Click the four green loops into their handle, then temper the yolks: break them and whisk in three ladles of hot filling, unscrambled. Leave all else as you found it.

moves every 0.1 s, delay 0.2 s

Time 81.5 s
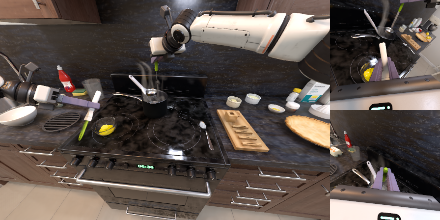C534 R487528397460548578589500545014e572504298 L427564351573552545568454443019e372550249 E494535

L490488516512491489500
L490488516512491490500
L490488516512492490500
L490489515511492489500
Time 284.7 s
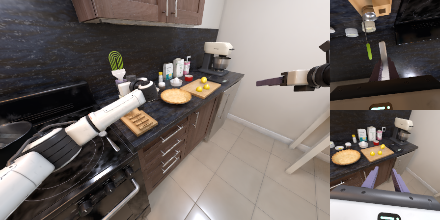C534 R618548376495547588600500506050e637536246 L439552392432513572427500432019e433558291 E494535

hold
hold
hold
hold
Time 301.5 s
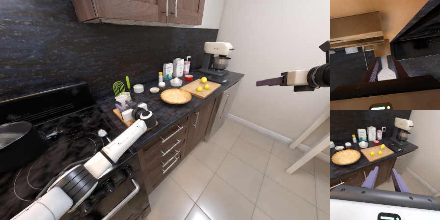C534 R618548376495547588600500506050e637536246 L437585389431514571429500430050e440584280 E494535

L517484482
L517480483
L516477484
L515477484
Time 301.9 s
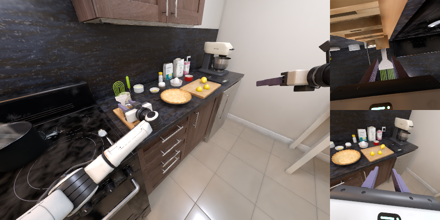C534 R618548376495547588600500506050e637536246 L444578381431514571429500430050e442585279 E494535

L513480486e512501498
L510484489
L506491494
hold
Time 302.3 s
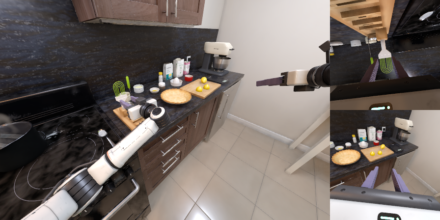C534 R618548377495547588600500506050e637536246 L450570375431514571429500430050e445585279 E494535

L500500500500500500500
hold
hold
hold
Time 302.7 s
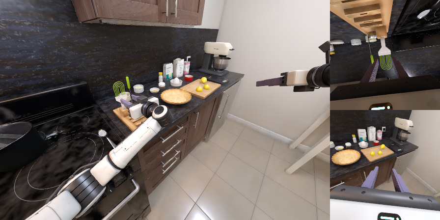C534 R618549376495547588600500506050e637536246 L452568373431514571429500430050e446585279 E494535

hold
hold
hold
hold
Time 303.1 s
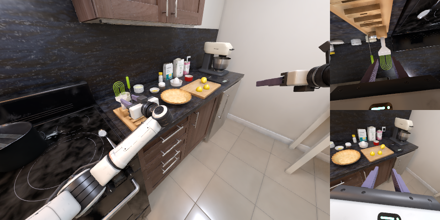C534 R618549376495547588600500506050e637536246 L452568374431514571429500430050e446585279 E494535

hold
hold
hold
hold
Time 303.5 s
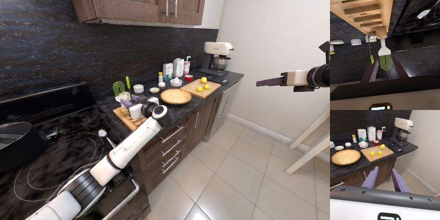C534 R618549376495547588600500506050e637536246 L452568374431514571429500430050e446585279 E494535

hold
hold
hold
hold
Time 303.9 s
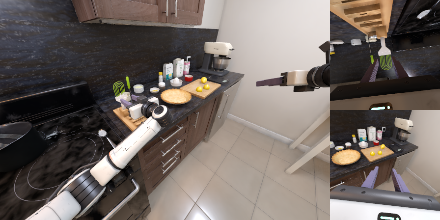C534 R618549376495547588600500506050e637536246 L452568374431514571429500430050e446585279 E494535

hold
hold
hold
hold
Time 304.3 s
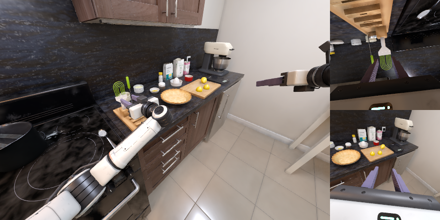C534 R618549376495547588600500506050e637536246 L452568374431514571429500430050e446585279 E494535

hold
hold
hold
hold
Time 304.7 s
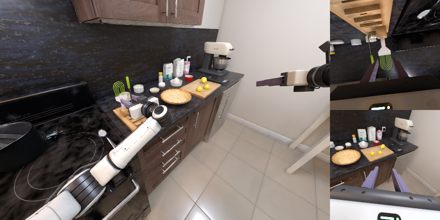C534 R618549376495547588600500506050e637536246 L452568374431514571429500430050e446585279 E494535

hold
hold
hold
hold
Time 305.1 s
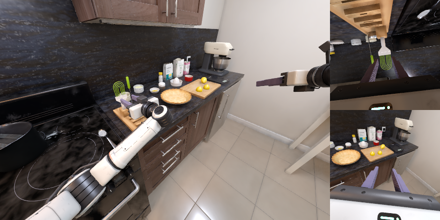C534 R618549376495547588600500506050e637536246 L452568374431514571429500430050e446585279 E494535

hold
hold
hold
hold
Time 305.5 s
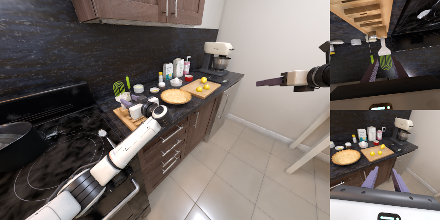C534 R618549376495547588600500506050e637536246 L452568374431514571429500430050e446585279 E494535

hold
hold
hold
hold
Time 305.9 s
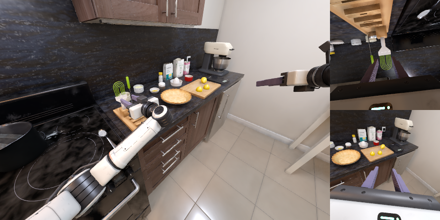C534 R618549376495547588600500506050e637536246 L452568374431514571429500430050e446585279 E494535

hold
hold
hold
hold
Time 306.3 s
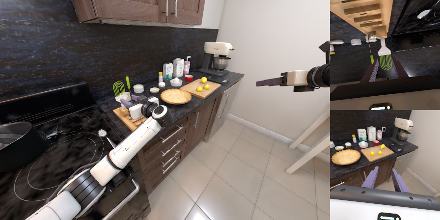C534 R618549376495547588600500506050e637536246 L452568374431514571429500430050e446585279 E494535

hold
hold
hold
hold
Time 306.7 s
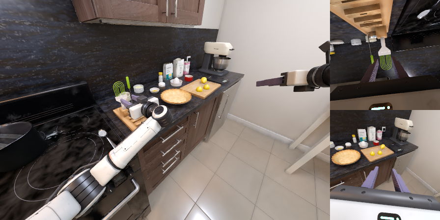C534 R618549376495547588600500506050e637536246 L452568374431514571429500430050e446585279 E494535

hold
hold
hold
hold
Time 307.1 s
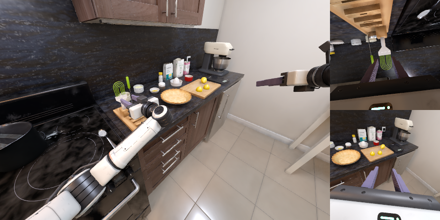C534 R618549376495547588600500506050e637536246 L452568374431514571429500430050e446585279 E494535

hold
hold
hold
hold
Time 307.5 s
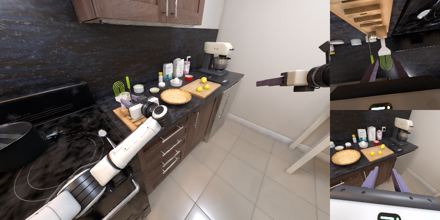C534 R618549376495547588600500506050e637536246 L452568374431514571429500430050e446585279 E494535

hold
hold
hold
hold
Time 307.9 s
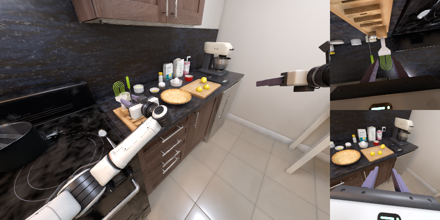C534 R618549376495547588600500506050e637536246 L452568374431514571429500430050e446585279 E494535

hold
hold
hold
hold
